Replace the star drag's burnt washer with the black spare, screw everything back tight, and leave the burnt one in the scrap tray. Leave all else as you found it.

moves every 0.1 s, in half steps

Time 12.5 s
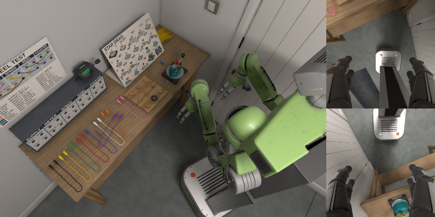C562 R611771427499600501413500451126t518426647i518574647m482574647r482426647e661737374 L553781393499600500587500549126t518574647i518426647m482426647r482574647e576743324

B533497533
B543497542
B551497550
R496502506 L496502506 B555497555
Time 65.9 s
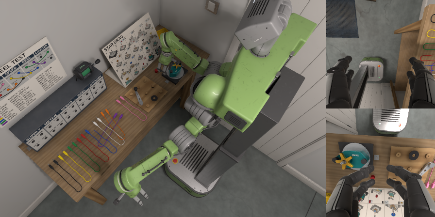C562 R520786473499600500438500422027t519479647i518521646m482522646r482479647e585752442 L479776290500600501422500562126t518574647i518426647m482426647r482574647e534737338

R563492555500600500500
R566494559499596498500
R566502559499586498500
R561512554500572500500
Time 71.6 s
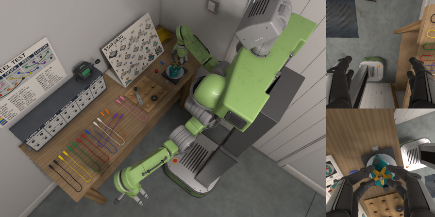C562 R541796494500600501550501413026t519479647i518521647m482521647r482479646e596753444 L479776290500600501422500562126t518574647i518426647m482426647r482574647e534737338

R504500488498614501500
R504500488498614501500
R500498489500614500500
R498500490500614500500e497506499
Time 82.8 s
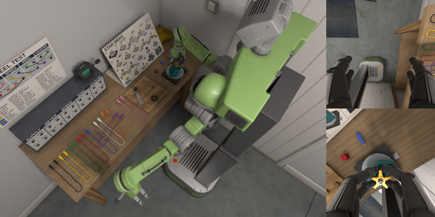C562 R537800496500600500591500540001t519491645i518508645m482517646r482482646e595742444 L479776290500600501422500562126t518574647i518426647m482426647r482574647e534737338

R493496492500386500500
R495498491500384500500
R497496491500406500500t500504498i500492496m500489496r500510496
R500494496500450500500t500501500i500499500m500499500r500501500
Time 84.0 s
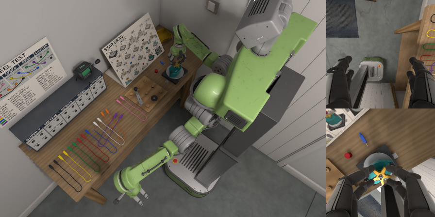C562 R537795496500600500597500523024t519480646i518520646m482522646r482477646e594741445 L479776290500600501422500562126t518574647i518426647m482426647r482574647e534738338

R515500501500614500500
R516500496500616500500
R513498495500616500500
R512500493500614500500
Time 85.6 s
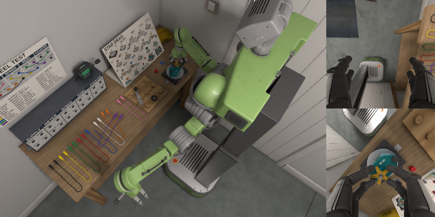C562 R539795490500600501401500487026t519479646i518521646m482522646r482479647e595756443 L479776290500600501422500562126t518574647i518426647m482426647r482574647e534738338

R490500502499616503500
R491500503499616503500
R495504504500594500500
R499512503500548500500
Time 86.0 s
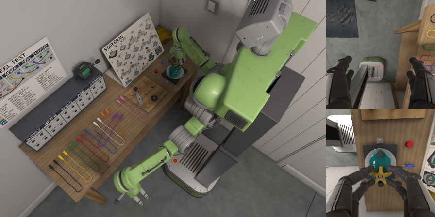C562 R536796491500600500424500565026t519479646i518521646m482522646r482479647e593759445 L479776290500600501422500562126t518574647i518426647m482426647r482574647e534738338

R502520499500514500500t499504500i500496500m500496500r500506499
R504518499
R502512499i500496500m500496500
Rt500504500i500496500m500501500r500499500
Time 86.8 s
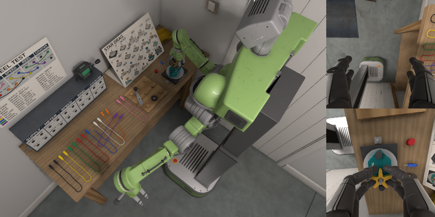C562 R536799491500600500425500566010t518487646i518513646m482520647r482480647e593761444 L479776290500600501422500562126t518574647i518426647m482426647r482574647e534738338

Rt500499500i500499500m500499500r500501500
Rt500502499i500495498m500493498r500508498
R502498499500496500500t500507497i500488495m500486495r500515495
R504498499500486500500t500512495i500482491m500480492r500520492
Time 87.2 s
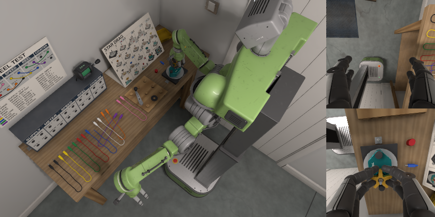C562 R536799491500600500425500566004t518490645i518510646m482518646r482482646e593761444 L479776290500600501422500562126t518574647i518426647m482426647r482574647e534738338

R508498497500448500500i500484492r500520492
R511498496500410500500
R514498497500390500500
R515498499500386500500
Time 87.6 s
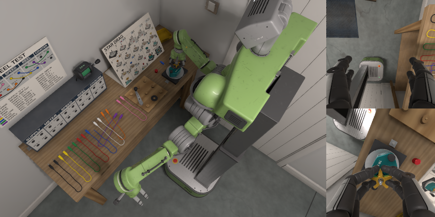C562 R538799490500600500400500506001t518491645i518508645m482517646r482482646e595760443 L479776290500600501422500562126t518574647i518426647m482426647r482574647e534737338

R514498503500386500500
R512498504500386500500
R513498506500384500500
R512498508500386500500
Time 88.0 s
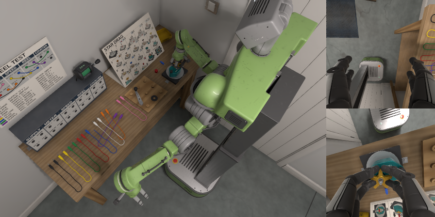C562 R540799491500600500429500430001t518491645i518508645m482517646r482483646e596757442 L479776290500600501422500562126t518574647i518426647m482426647r482574647e534737338

R508498510500386500500
R507498512500386500500
R504498511500386500500
R502498512502386499500
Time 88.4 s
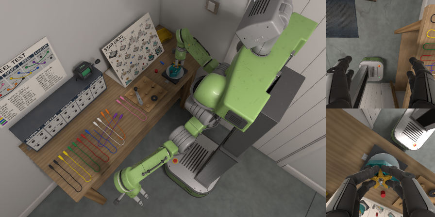C562 R541799493500600500493500400001t518491645i518508645m482517646r482483646e597754443 L479776290500600501422500562126t518574647i518426647m482426647r482574647e534738338

R500498511500386500500
R498498511500386500500
R495498510501386502500
R493498509501386502500
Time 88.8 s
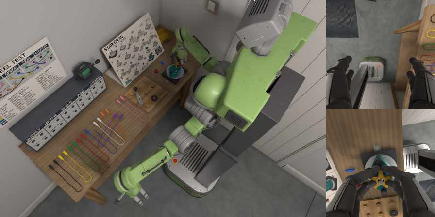C562 R540799495500600500576500435001t518491645i518509645m482517646r482483646e596751444 L479776290500600501422500562126t518574647i518426647m482426647r482574647e534738338

R491498505502386499500
R491498503502386499500
R490498502500386500500
R491498499500386500500
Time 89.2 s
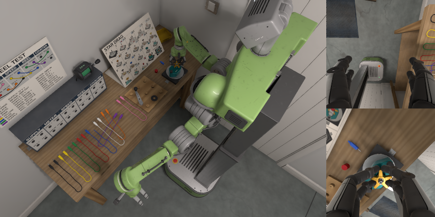C562 R538799496500600500599500513001t518491645i518508645m482517646r482483646e594748445 L479776290500600501422500562126t518574647i518426647m482426647r482574647e534738338

R492498496501386502500
R492498495501386502500
R495496491500386500500
R497496491500392500500t500506497i500489495m500486495r500514494
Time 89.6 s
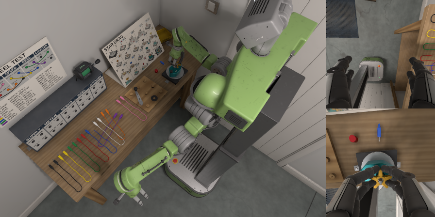C562 R536799495500600500558500582001t518491645i518509645m482517646r482483646e594744445 L479776290500600501422500562126t518574647i518426647m482426647r482574647e534738338

R498496494500432500500t500502499i500496498m500495498r500505498
R501492497501474502500t500499500i500501500m500501500r500499500
R502480499t500499500i500501500r500499500
R503468501500508500500t500498500i500501500m500502500r500499500
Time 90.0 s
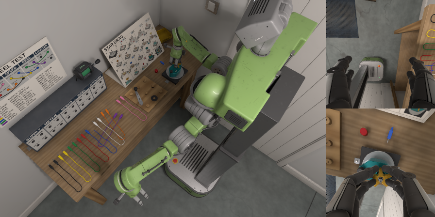C562 R535797494499600501540500592004t518490645i518510645m482519646r482481646e594743444 L479776290500600501422500562126t518574647i518426647m482426647r482574647e534737338

R506476504500548500500t500497500i500502500m500502500r500498500
R508492505498590501500t500491501i500510501m500506500r500495500
R511500507498610501500t500491501i500510501m500504500r500497500
R512500508500614500500t500493501m500501500r500499500
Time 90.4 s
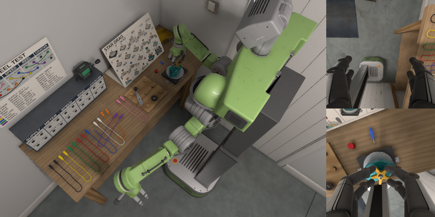C562 R537795495499600500581500559018t518482646i518517646m482523646r482477646e594744445 L479776290500600501422500562126t518574647i518426647m482426647r482574647e534738338

R513500506500614500500i500504501m500498501
R513500501500616500500i500502500r500501500
R515500499500614500500t500499500
R514500497500614500500i500501500
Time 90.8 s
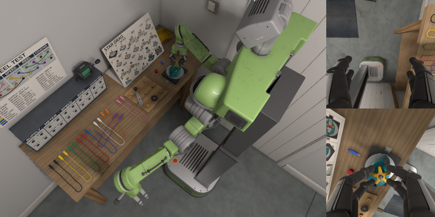C562 R539795496500600501595501469025t518479646i518521646m482521647r482478646e595748445 L479776290500600501422500562126t518574647i518426647m482426647r482574647e534738338

R512500493498614501500
R512500491498616501500
R510500492500616500500
R507498491500614500500
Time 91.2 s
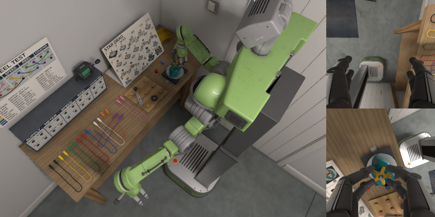C562 R541795494500600501540501409026t518479646i518521647m482521647r482478646e596752444 L479776290500600501422500562126t518574647i518426647m482426647r482574647e534738338

R504498488500614500500
R504500488498614501500
R502500489498614501500
R498500490498614501500
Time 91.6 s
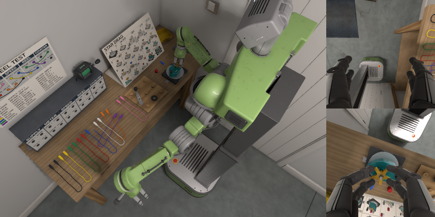C562 R541795492499600500459500409026t518479646i518521647m482521647r482478646e596755443 L479776290500600501422500562126t518574647i518426647m482426647r482574647e534738338

R494500489500614500500e496504500
R493500492500614500500e496496500
R493498492498616501500e494498502
R492498495498616501500e492502503
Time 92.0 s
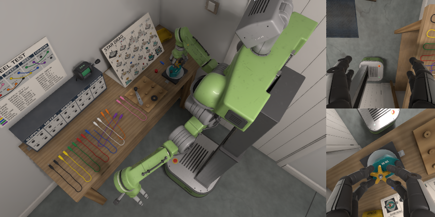C562 R539795490500600500409500459026t518479646i518521647m482521647r482478646e595756443 L479776290500600501422500562126t518574647i518426647m482426647r482574647e534737338

R491500499500614500500e493500505
R492500501500614500500e493498505
R492498503501616502500e493500505
R493500505501608502500e495502504
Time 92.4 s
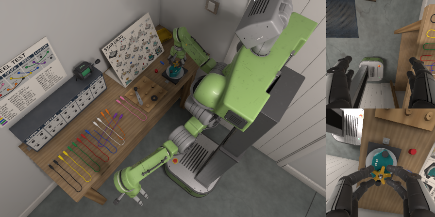C562 R537795491500600501413500550026t518479646i518521647m482521647r482478646e594756444 L479776290500600501422500562126t518574647i518426647m482426647r482574647e534738338

R497510503501568502500
R500518500499526503500t500502500i500497500m500497499r500502500
R502518499t500504500i500495500m500494499r500504500
R503514501500500500500m500495500r500504500
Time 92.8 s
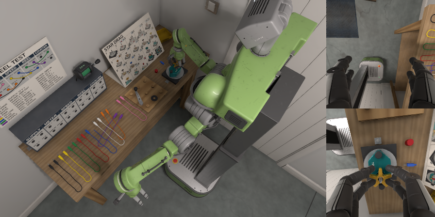C562 R536798491500600500425500567021t518481646i518518647m482518646r482480646e594758444 L479776290500600501422500562126t518574647i518426647m482426647r482574647e534738338

R503508501t500504500i500495500m500496500r500504500
R504504499t500504500i500495500m500501500r500499500
Rt500504501i500495500r500499500
Rt500504501i500495500r500499500
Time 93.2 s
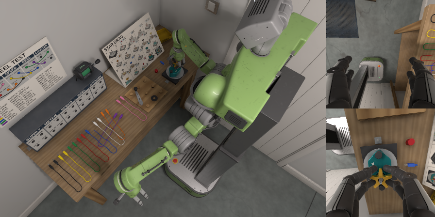C562 R536799491500600500425500566012t518485646i518513647m482519647r482480647e594758444 L479776290500600501422500562126t518574647i518426647m482426647r482574647e534738338

Rt500504500i500496500
Rt500502499i500497499m500496499r500504499
Rt500505497i500492496m500489497r500511497
R502498499500498500500t500509495i500485492m500482493r500518493
R502498499500494500500t500511495i500483491m500480492r500520492
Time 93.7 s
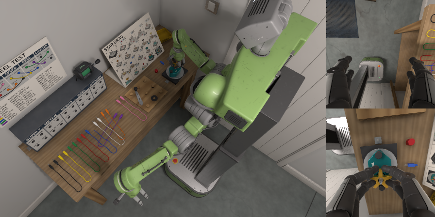C562 R536799491500600500425500566002t518490645i518509645m482518646r482482646e594758444 L479776290500600501422500562126t518574647i518426647m482426647r482574647e534738338

R506498498500468500500t500509496
R509498497500428500500i500485493
R514498497500398500500t500506497i500488494m500484494r500516494
R515496499500386500500t500508496i500486493m500482493r500518493
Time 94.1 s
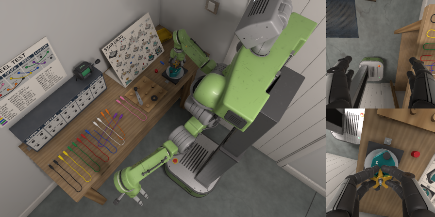C562 R537799490500600500404500527001t518491645i518508645m482517646r482482646e595757443 L479776290500600501422500562126t518574647i518426647m482426647r482574647e534738338

R515498501500386500500i500485493
R514498503500386500500r500519492
R513498506500386500500m500481492
R512498508500386500500
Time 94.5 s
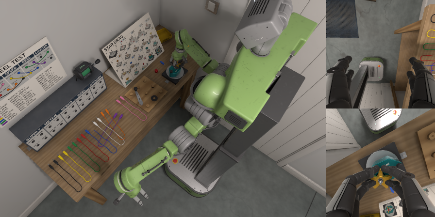C562 R540799490500600500416500447001t518491645i518508645m482517646r482482646e597754442 L479776290500600501422500562126t518574647i518426647m482426647r482574647e534738338

R510498509500386500500
R509498512500386500500
R507496512500386500500
R503496514502386499500
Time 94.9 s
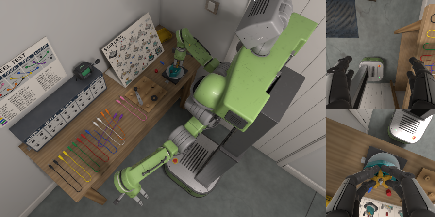C562 R541799492500600500483500402001t518491645i518508645m482517646r482482646e597751442 L479776290500600501422500562126t518574647i518426647m482426647r482574647e534738338

R500498513502386499500
R498496511500386500500
R495496510500386500500
R493498509501386502500
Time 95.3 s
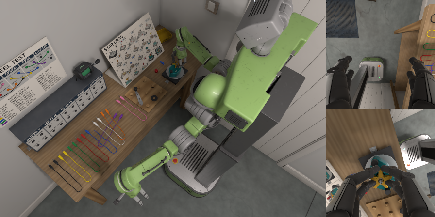C562 R541799495500600500561499421001t518491645i518508645m482517646r482482646e596748443 L479776290500600501422500562126t518574647i518426647m482426647r482574647e534738338

R492498507501386502500
R491496505503386501500
R490496502502386499500
R489496500500386500500e494476502 Le500502500
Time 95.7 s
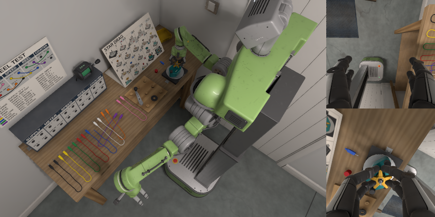C562 R539799496500600500600500492001t518491645i518508645m482517646r482482646e595744444 L479776290500600501422500562126t518574647i518426647m482426647r482574647e534738338

R490498497500386500500
R492498495501386502500
R493496492501386502500
R495496491500386500500
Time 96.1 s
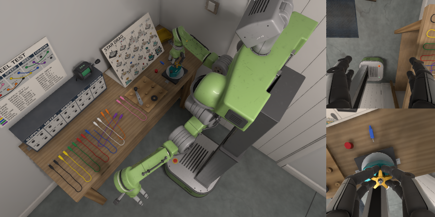C562 R537799495500600500580500560001t518491645i518508645m482517646r482482646e594740444 L479776290500600501422500562126t518574647i518426647m482426647r482574647e534738338

R497496492500410500500t500504499i500492497m500490497r500510497
R500496496500454500500t500501500i500499500m500499500r500501500
R502486499t500499500i500501500m500501500r500499500
R502474499t500499500i500501500m500501500r500499500
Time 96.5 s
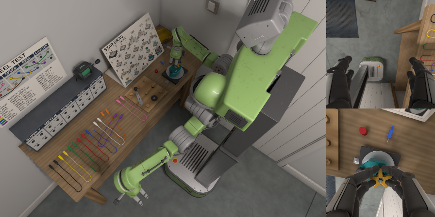C562 R536798494500600500539500592004t518490646i518510646m482519647r482480647e594738444 L479776290500600501422500562126t518574647i518426647m482426647r482574647e534738338

R504472500501526502500t500498499i500502499m500502499r500499499
R508486504498570501500t500492500i500509500m500505500r500495500
R510496509498602501500t500491501i500510501
R510498509500614500500t500492501i500509501m500502500r500498500
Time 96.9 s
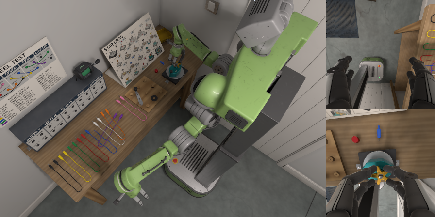C562 R536794495500600500574500567016t518483645i518516646m482522646r482477646e594739444 L479776290500600501422500562126t518574647i518426647m482426647r482574647e534738338

R513500506500616500500r500501500
R514500503500616500500t500498501
R515500499500614500500t500499501m500499501
R514500497500614500500i500501500
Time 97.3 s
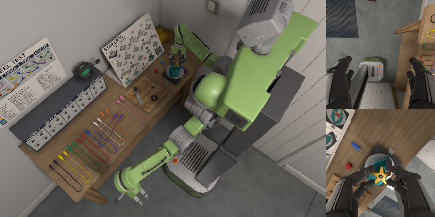C562 R538794496500600500600500500025t518479646i518521646m482522646r482478646e595743444 L479776290500600501422500562126t518574647i518426647m482426647r482574647e534738338

R513500495500614500500
R513498495500614500500
R510500492498616501500
R509500490498616501500
